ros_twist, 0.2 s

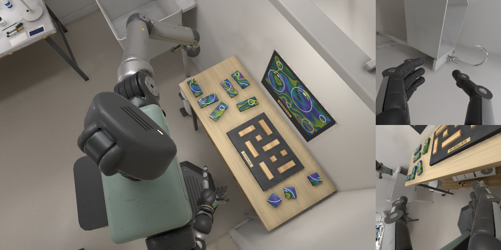R 239 -17 104, 44 72 -53, 33 -68 -65, 126, tips 0 -75 145, 23 74 147, 0 74 147, -23 74 147. L 306 810 154, -9 89 -46, -19 43 88, 57, tips 0 38 145, 23 -36 147, 0 -36 147, -23 -36 147. Base. Camera 184 -127 1221, 1 34 -94, 96 -27 -9

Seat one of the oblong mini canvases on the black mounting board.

right_twist: {linear: {x: 0.000, y: 0.000, z: 0.000}, angular: {x: 0.00, y: 0.00, z: 0.00}}
right_gripper: {position: 0.126}
right_thumb: {thumb_x: 0.000, thumb_y: 0.000, thumb_z: 0.000}
right_index: {index_x: 0.000, index_y: 0.000, index_z: 0.000}
right_middle: {middle_x: 0.000, middle_y: 0.000, middle_z: 0.000}
right_ring: {ring_x: 0.000, ring_y: 0.000, ring_z: 0.000}
left_twist: {linear: {x: 0.202, y: 0.010, z: 0.111}, angular: {x: 0.52, y: -2.05, z: 0.58}}
left_gripper: {position: 0.057}
left_thumb: {thumb_x: 0.000, thumb_y: 0.000, thumb_z: 0.000}
left_index: {index_x: 0.000, index_y: 0.000, index_z: 0.000}
left_middle: {middle_x: 0.000, middle_y: 0.000, middle_z: 0.000}
left_ring: {ring_x: 0.000, ring_y: 0.000, ring_z: 0.000}
cmd_vel: {linear: {x: 0.000, y: 0.000}, angular: {z: 0.00}}
